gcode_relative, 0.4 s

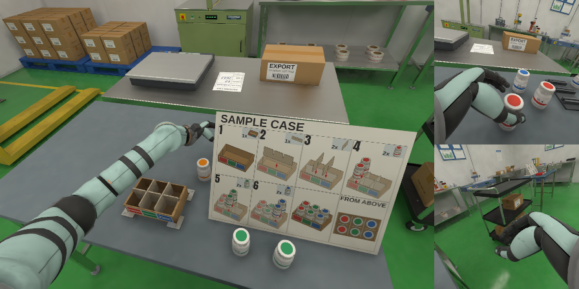R 535 -365 170, 76 31 -58, 38 -92 0, 14, tips 12 26 104, 18 53 106, 4 52 105. L 658 218 82, 24 -78 -57, -95 -30 0, 55, tips 13 -5 105, 18 -73 106, 4 -72 105. Base. Head 20 36. Camera 154 30 570, 66 28 -70, 34 -94 -5

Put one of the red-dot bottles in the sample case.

T1 G91 G1 X0.0 Y0.0 Z0.0 A0.0 B0.0 C0.0 S14.3
T2 G91 G1 X1.5 Y-4.4 Z-9.2 A0.0 B0.0 C0.0 S42.5
T2 M100 (thumb) 0.1 -3.1 0.0
T2 M100 (index) 0.0 4.6 0.0
T2 M100 (middle) 0.0 5.7 0.1
